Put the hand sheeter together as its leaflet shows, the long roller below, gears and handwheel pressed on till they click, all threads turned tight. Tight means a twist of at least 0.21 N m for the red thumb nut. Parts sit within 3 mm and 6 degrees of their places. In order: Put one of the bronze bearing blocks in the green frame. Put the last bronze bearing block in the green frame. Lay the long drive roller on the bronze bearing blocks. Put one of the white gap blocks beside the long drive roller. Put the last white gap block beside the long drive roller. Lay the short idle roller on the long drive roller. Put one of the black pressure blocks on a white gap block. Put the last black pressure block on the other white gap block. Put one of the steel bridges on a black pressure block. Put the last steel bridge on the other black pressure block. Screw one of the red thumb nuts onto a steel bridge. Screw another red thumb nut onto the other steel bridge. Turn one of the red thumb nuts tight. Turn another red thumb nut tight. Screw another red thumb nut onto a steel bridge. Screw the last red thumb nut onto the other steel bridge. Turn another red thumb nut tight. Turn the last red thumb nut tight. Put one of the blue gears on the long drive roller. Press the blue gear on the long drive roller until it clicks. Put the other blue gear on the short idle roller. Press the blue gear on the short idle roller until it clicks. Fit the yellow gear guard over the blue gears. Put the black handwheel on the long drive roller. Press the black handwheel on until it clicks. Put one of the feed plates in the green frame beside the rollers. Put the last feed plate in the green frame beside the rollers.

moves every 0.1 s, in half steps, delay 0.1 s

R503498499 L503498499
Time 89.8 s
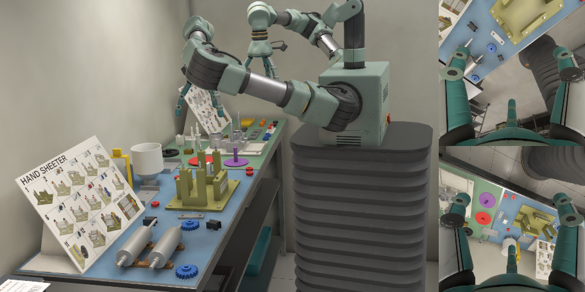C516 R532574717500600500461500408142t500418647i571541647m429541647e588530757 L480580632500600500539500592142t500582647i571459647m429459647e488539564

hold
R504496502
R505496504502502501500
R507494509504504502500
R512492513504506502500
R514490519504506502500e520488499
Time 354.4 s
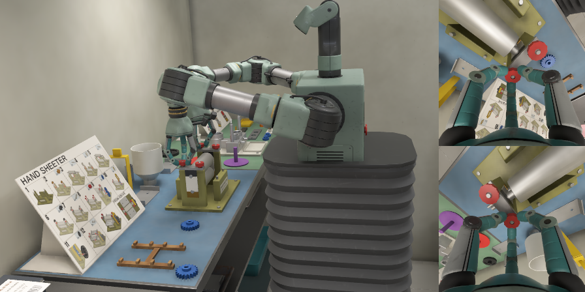C516 R471623691500600498401499483022t500481646i516509646m483510645e531566728 L458623643501600499582499442022t500519646i514492646m483489646e468551574

hold
hold
hold
Ri484492492m514492493 Lt500488494i485508491m515509492
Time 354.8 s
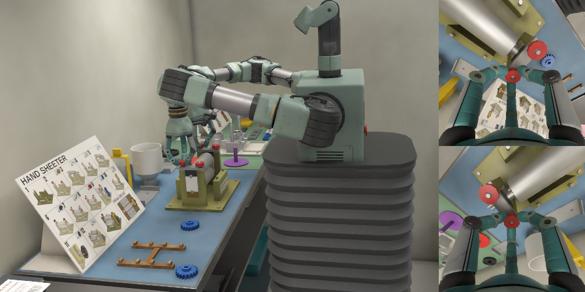C516 R471623690500600498401500483022t500481646i516509646m483509646e531566728 L458623643501600499581499442022t500519646i514492646m483488646e468551574

Rt500505498i492496496m507496497 Lt500494497i493504496m507505497
Rt500499500i500500501m500500501 Lt500501500i500500501m500500501
Rt500498500i501501500m499501500 L502498496499496502500t500502500i501499500m499499500
Rt500497500i502501500m498501500 Lt500503500i502499500m498499500
Rt500497500i503502499m497502499 Lt500503500i503498499m497498499
Rt500497500m497502500 Lt500505500i507496499m495498499
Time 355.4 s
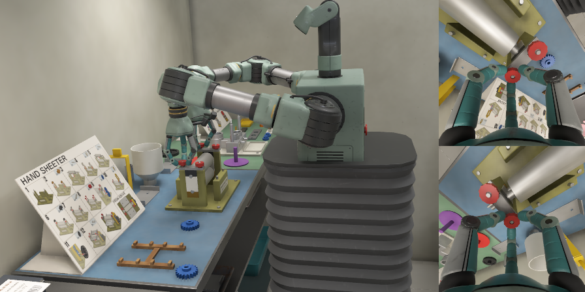C516 R471623691500600498401499483027t500478646i518511647m481510646e531566728 L458623643500600499582499443027t500522646i517491647m481487647e468551575

Rm498501500 Lt500503500m496499500
Rt500498500i503502500m498501500 Lt500502500i504497500m498500500
hold
Rm499501501
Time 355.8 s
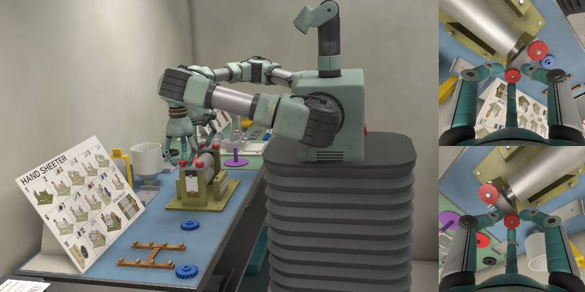C516 R471624691500600498401500483033t500475646i521512646m478512646e531566728 L458623643500600499582499443036t500526646i523487646m477486646e468551574

R502496496500470500500t500499501m499501501 L501498498502472501500
R502496496500426500500 L499498497502426501500
R502496496502388501500 L498498495500390500500
R501498498502374501500 L498498495500374500500
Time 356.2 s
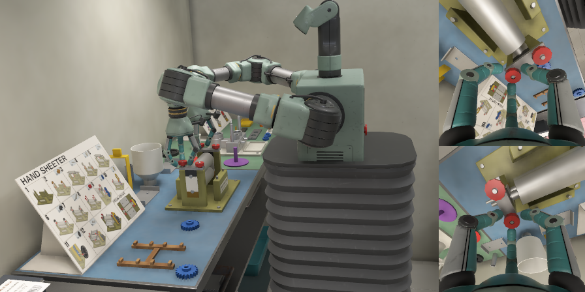C516 R471623691500600498410499456036t500474647i522513646m477513647e531565728 L458623643500600500595500468037t500526646i523487646m477486646e468551574

R503498499500370500500 L500498496500370500500
R503498499500370500500 L500498496502370501500
R501496498500370500500 L500496494502370501500
R502496496502370501500 L502496494502370501500
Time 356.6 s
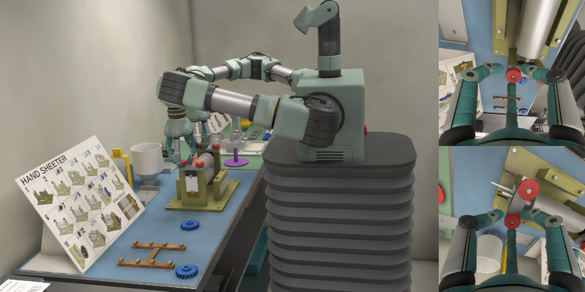C516 R471624691501600499472499404036t500474647i522513646m477513647e531562727 L457624643500600500588500548037t500526646i523487646m477486646e468553574

R502496496502370501500 L502496494500370500500
R503496497500370500500 L502498494500370500500
R501496498500370500500 L502498494500370500500
R501496498500370500500 L504498495500370500500e494522498
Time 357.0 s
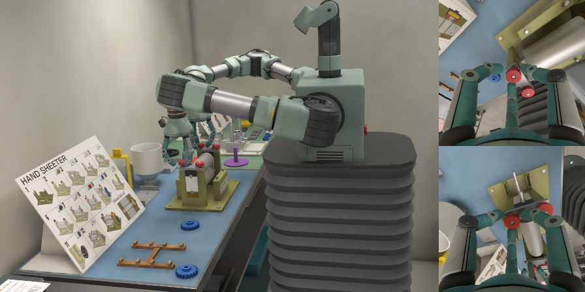C516 R471623691501600500553500415036t500474647i522513646m477513647e531558726 L457623642500600500523500597037t500526646i523487646m477486646e467554572

R501496498500370500500 L504496495500370500500
R502496496500370500500 L504498495500370500500
R502496496500370500500 L504498495500370500500
R502498496499370502500 L503498497500370500500
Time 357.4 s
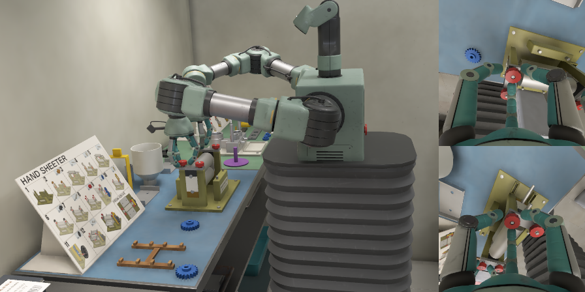C516 R471623691501600501598500482036t500474647i522513646m477513647e531555726 L458623642500600500443500582037t500526646i523487646m477486646e466557571

R503498497500372500500e497482492 L503496497500370500500
R503496497500372500500 L503498497500370500500
R502496496500370500500 L505498498500370500500
R501496498500370500500 L503498497500370500500
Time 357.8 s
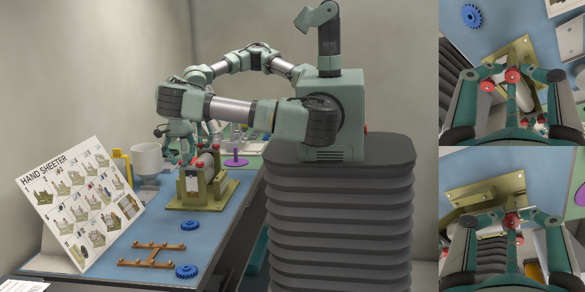C516 R471623691500600501580500560036t500474647i522513646m477513647e531552725 L458623642500600500401500513037t500526646i523487646m477486646e465559571

R501496498500370500500 L503496499500372500500
R503496499500370500500 L503498499500370500500
R503496497500370500500 L503496499500370500500
R503498497500370500500 L503496499500370500500e498528504
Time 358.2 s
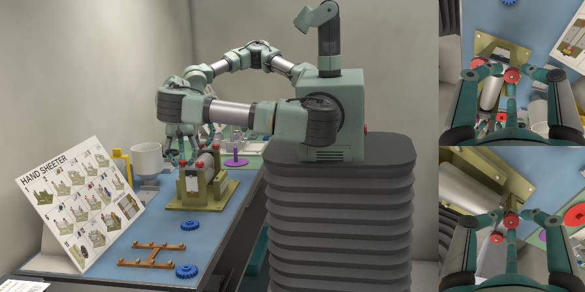C516 R471623691499600500508500600036t500474647i522513646m477513647e532550724 L458623642500600500424500435037t500526646i523487646m477486646e465562571

R503498497500370500500 L501498498500370500500
R502496496500370500500 L501498498500370500500
R502496496500370500500 L502498496500370500500
R502496496501370498500 L503496497502372501500
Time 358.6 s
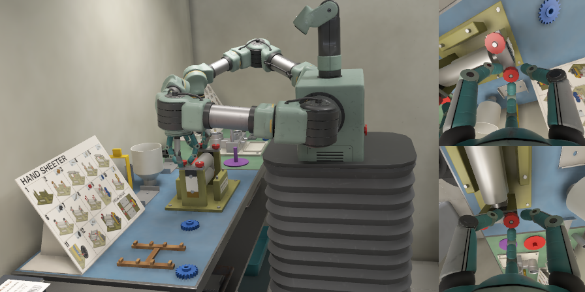C516 R471623691499600500432500573036t500474647i522513646m477513647e532549724 L458623642500600500497500400037t500526646i523487646m477486646e464567572

R503498499501400498500 L502498496502400501500
R501496498502444501500 L502498496500444500500
hold
hold
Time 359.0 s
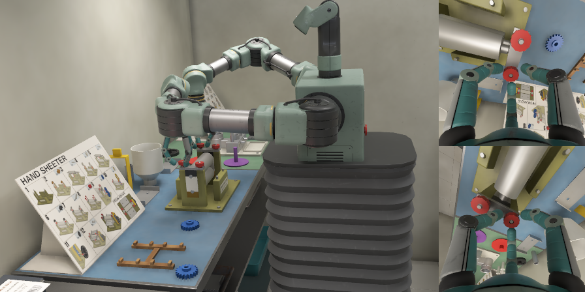C516 R471623691500600500403500526036t500474647i522513646m477513647e531548723 L458623642500600500550500413037t500526646i523487646m477486646e464571572

hold
R503496497t500506500i497498501m504498500 L503496499t500495500i497502500m503502500
R503496497498500499500i492495501 L503496499502500501500t500492500i494504500m506504500
Rt500506499i496497500m505498500 Lt500497499i496503499m504503499
R503498497500508500500t500505500i495497500m505498500 L502498496502508501500t500498500i499501500m501501500
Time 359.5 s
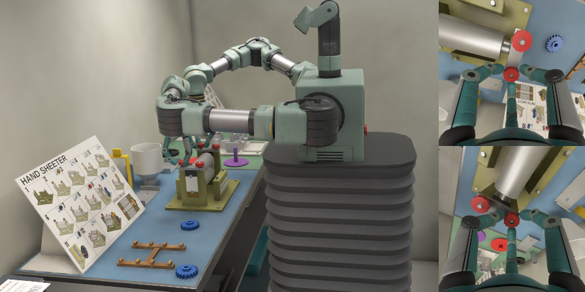C516 R471623691500600500403500526030t500478647i520512647m480511647e532547724 L458623642500600500550500414030t500522646i520488646m480488646e464571572

R502498496500546500500t500501500i499499499m505498500 L502498496500546500500t500501500i501499500m503502500
R502498496501590498500t500503498i495497497m503498498 L502498496500590500500t500501501
R502498496501620498500t500508496i488494494m508494495 L501496498499620502500
R502498496500628500500t500510495i486493493m510493494e494504498 L503496499500628500500t500497499i497502499m503501499
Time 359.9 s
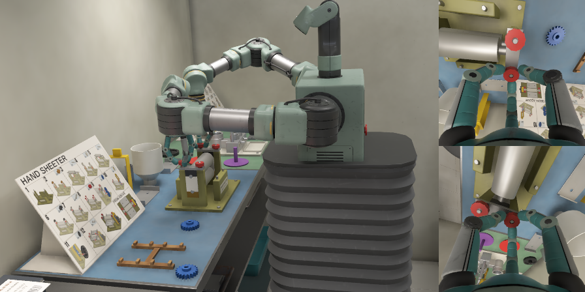C516 R471623691500600500413500550024t500480647i518510647m483511647e532548724 L458623642500600500526500404027t500521646i520489646m482490646e464569572

R503496497502630501500t500511495i485493493m511492494 L503496497500630500500t500492497i491506496m508504496
R503496497502630501500t500512495i485492493m513492493 L503498497500630500500t500487494i485509492m514507492
R503496497500632500500t500513494i483491491m514491492 L503498497500630500500i486509493m515508492
R503496499500632500500 L503496497500630500500
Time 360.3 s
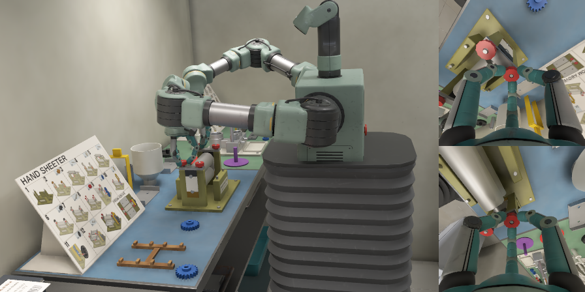C516 R471623691500600500478500598022t500481646i516509646m484510646e531549724 L458623642500600500446500416022t500519646i517489645m483491646e465564572

R503496499500630500500 L503496497500630500500e503488503
R503496497500630500500 L502496496502630501500m515506492
R503496497500630500500 L502496496502630501500
R503496497502630501500 L502496494499630502500
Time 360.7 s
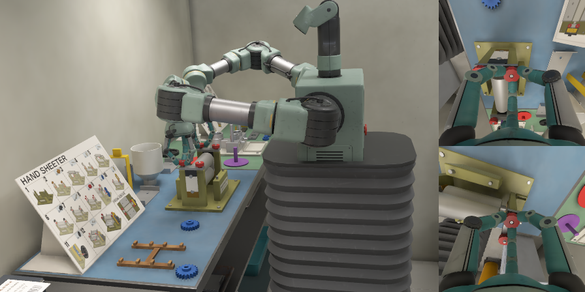C516 R471623691500600499558500582022t500481646i516509646m484510646e532551725 L458623642500600500401500483022t500518645i516489645m483492645e465561572

R502496496501630498500 L502496494499630502500
R502496496501630498500 L502496494499630502500
R502496496500632500500 L502496496500632500500
R502496496502632501500 L502496496500632500500
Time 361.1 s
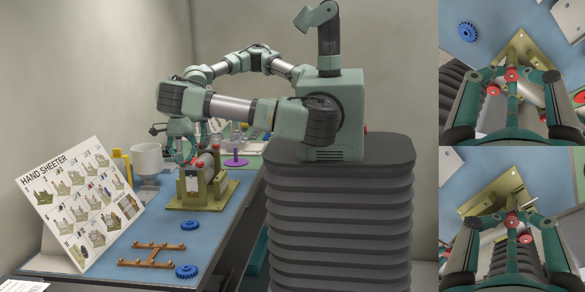C516 R471623691500600499599500512022t500481646i516509646m484510646e531554726 L458623642500600500421500562022t500519645i516489645m483492645e466557572

R503496497502630501500 L502496496500630500500
R502496496500630500500 L502496496502630501500
R501496498500630500500 L500496496502630501500
R501496498500630500500e493510497 L500496496499630502500
